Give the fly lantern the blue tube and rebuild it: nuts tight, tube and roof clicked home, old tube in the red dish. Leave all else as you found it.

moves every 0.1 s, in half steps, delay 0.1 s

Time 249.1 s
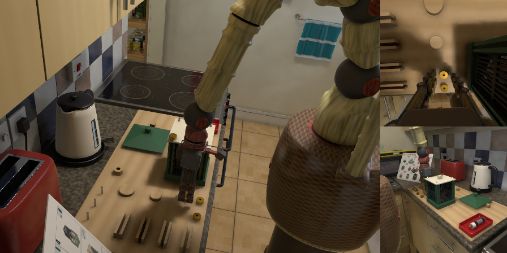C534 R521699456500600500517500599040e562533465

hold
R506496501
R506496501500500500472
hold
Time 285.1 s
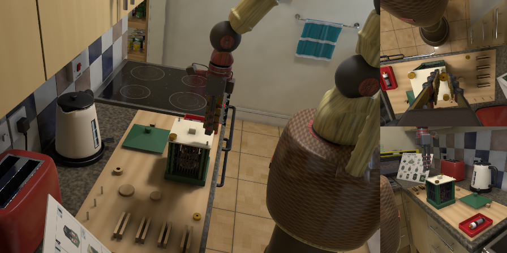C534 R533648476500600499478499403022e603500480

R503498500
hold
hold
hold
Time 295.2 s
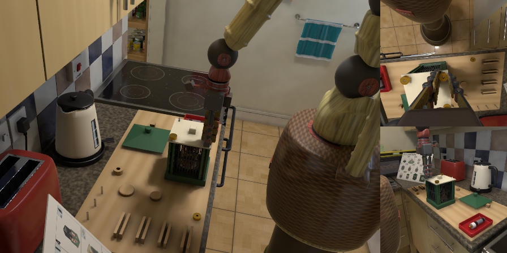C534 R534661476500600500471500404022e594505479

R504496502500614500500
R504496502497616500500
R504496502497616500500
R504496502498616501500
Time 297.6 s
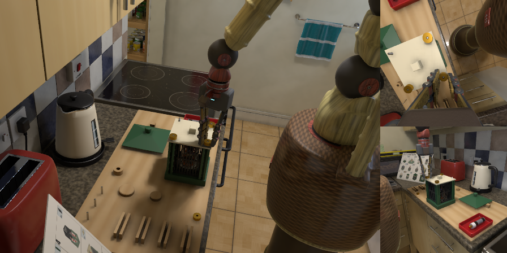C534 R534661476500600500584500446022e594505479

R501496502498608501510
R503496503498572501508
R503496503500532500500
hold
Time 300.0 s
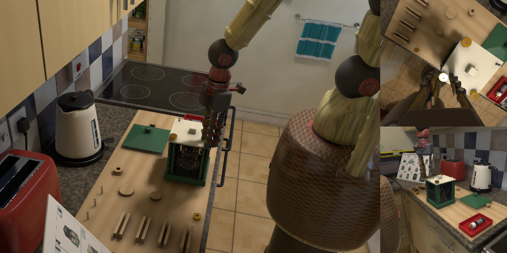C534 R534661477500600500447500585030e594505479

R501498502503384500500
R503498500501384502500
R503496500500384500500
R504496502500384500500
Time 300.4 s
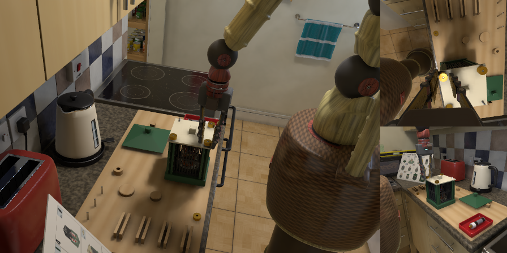C534 R533661476500600500402500518030e594505479

R504496502501384502500
R504498502501384502500
R503498500501384502500
R503496500500386500500
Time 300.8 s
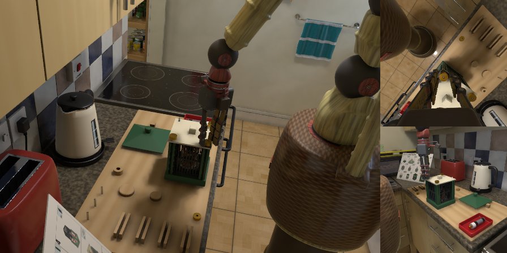C534 R534661477500600500421500439030e594505479

R503496500500392500482
R503496503500430500500
hold
hold
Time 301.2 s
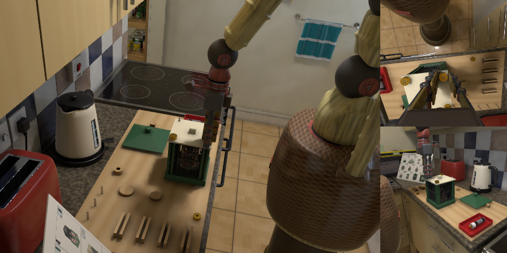C534 R534661476500600500480500402030e594505479

hold
hold
hold
hold
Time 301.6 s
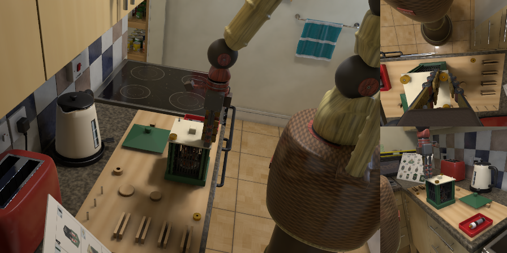C534 R534661476500600500481500402022e594505479

hold
hold
hold
hold
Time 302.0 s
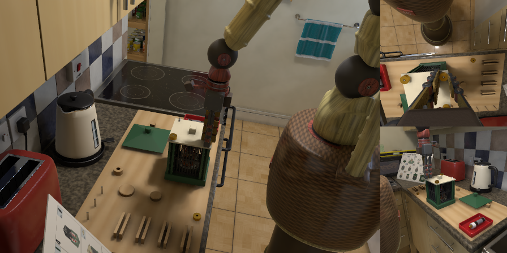C534 R534661476500600500481500402022e594505480

R503496500500546500500
R503496500500592500500
R503498500500612500500
R503498500500614500500
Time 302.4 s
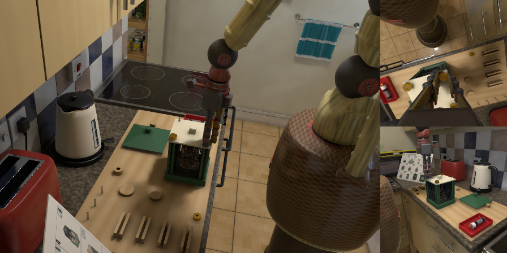C534 R534661477500600500451500413022e594505479

R503496500498616501500
R503496500498616501500
R503496500497616500500
R503496500497616500500
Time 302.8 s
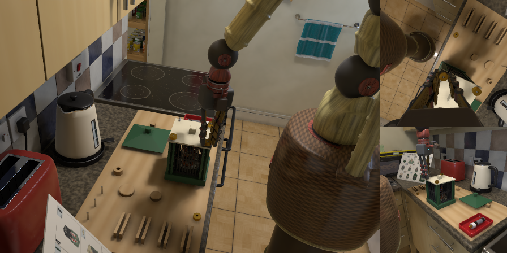C534 R534661477500600501403500476022e594505479

R503496500498616501500
R503496500498616501500
R503496500498616501500
R503496500498614501500
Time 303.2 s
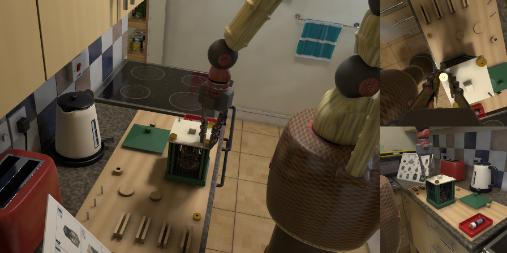C534 R534661477500600500417500556022e594505479

R503496500498614501500
R503496500498616501500
R503496500498616501500
R501496502498616501500
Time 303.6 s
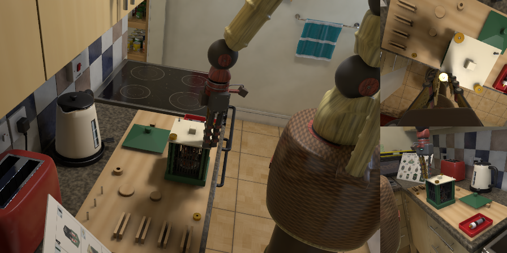C534 R534661477500600501485499599022e594505479

R501496502498616501500
R501496502497616503500
R501496502497616503500
R501496502498616501500
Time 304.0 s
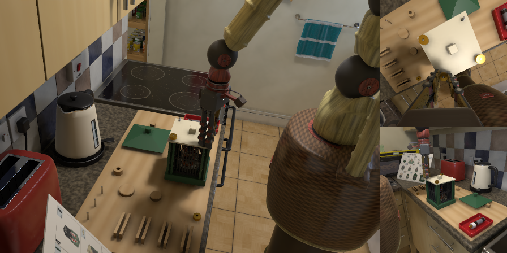C534 R534661476501600501563499577022e594505479

R501496502498616501500
R501496502498614501500
R501496502498614501500
R501496502498616501500
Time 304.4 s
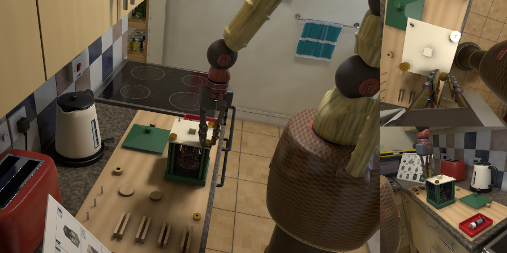C534 R534661476501600500600499505022e593505479

R501496502498616501500
R504496502500616503500
R504496502500616503500
R504496502498608501510
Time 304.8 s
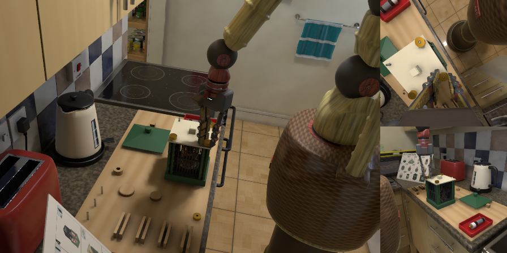C534 R534661476500600500571500430022e593505479

R504496502500572500508
R504496502500532500500
hold
R503498500500494500500
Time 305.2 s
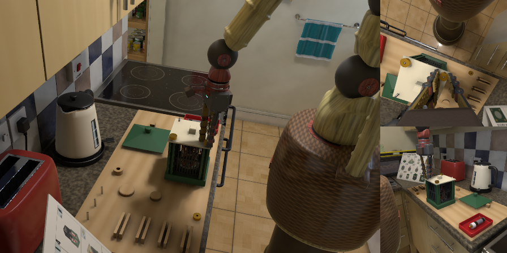C534 R534661476500600500525500403024e594505479

R503498500501458502500
R503498500501418502500
R503496500500398500500
R503496500500394500500
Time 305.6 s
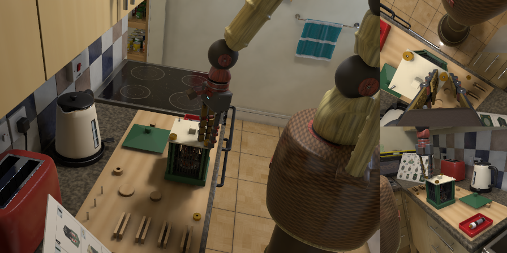C534 R534661476500600500551500414030e594505479

R503496503500394500500
R504498502501392502500
R504498502501392502500
R503496500501392502500
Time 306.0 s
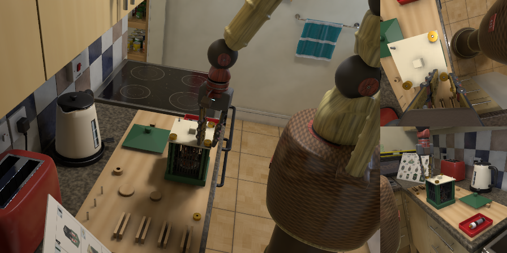C534 R534661477500600500597500474030e594505479

R503496500502394499500
R503496500502394499500
R504498502500394500500
R503498503500394500500
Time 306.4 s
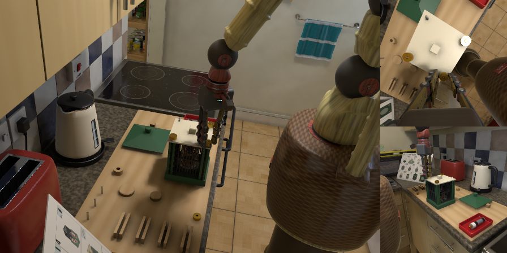C534 R534661476500600500587500549030e594505479

R504498502501394502500
R503496500501392502500
R503496500500392500500
R503496500500394500500
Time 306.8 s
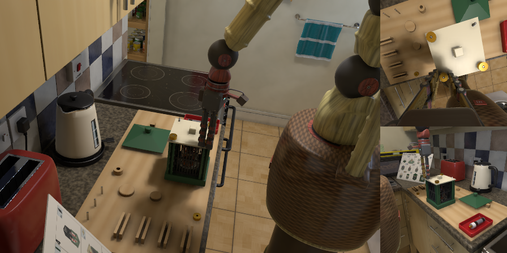C534 R534661476500600500529500596030e594505479

R503498500501394502500
R504496502501400502482
R504496502500432500500
R503496503500470500500
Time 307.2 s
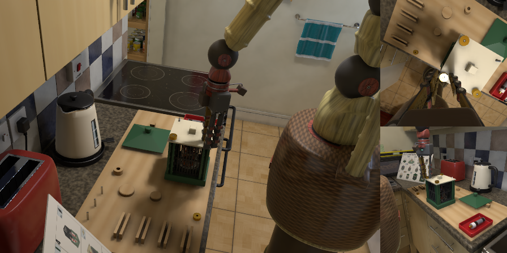C534 R534661476500600500456500590030e594505479

R501498502
R503498500500506500500
R503498500500542500500
R504496499500582500500
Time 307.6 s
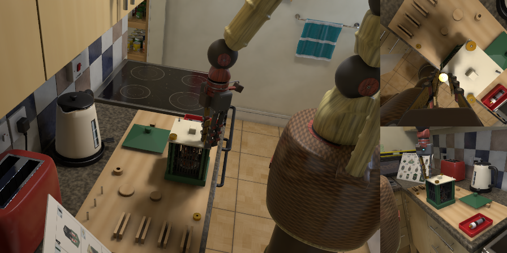C534 R533661477500600500445500584023e594505479

R504496499500604500500
R504496499498608501500
R504496499498608501500
R504496499497608500500
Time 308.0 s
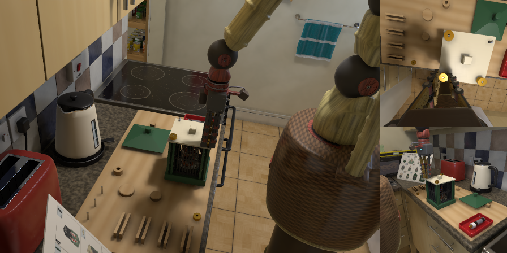C534 R534661477500600500508500600022e594505479

R503496500497608500500
R503496500497608500500
R503496500497608500500
R502496499498608501500
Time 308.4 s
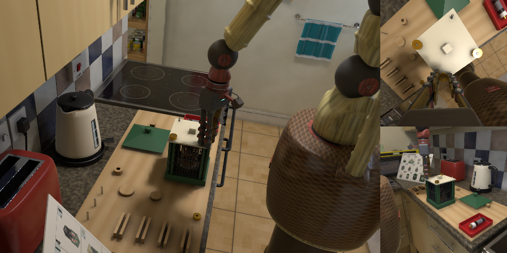C534 R534661477500600501575499566022e594505479

R502496499498610501500
R502496499498610501500
R502496499497608503500
R500496500498608501500
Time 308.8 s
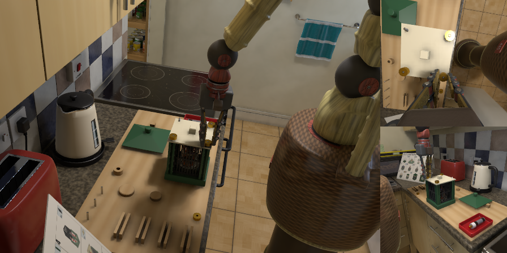C534 R534661477501600501600499494022e593505479

R501496502498610501500
R503496503498610501500
R504496502498610501500
R504496502500604500500
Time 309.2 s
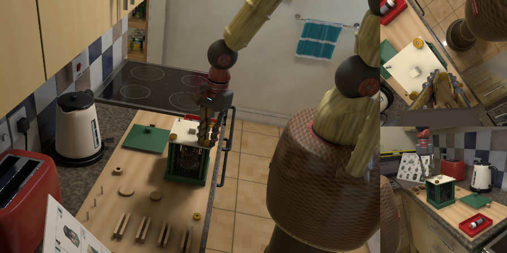C534 R533661476500600500568500427022e594505479

R504496502500570500500
R501496502500530500500
hold
hold
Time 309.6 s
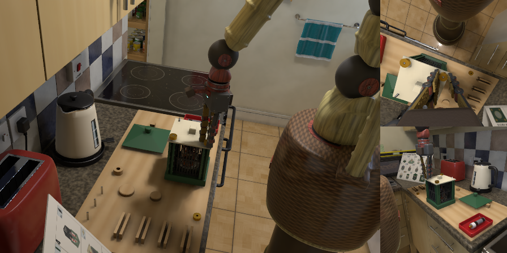C534 R534661476500600500525500403022e594505479

R503496503500500500514
hold
hold
hold
R503498500
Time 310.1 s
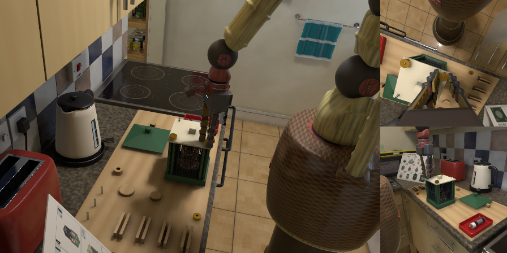C534 R534661477500600500525500403027e594505479

hold
hold
hold
hold
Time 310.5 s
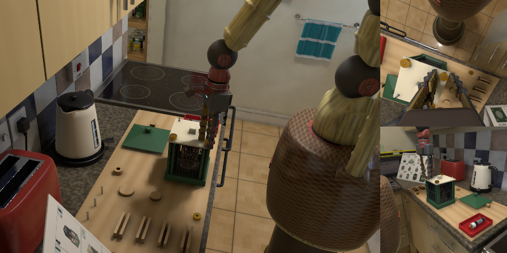C534 R534661476500600500525500403036e593505479

R504482502500484500504
R504466499500466500500
R501450489500440503500
R501448473500418500500
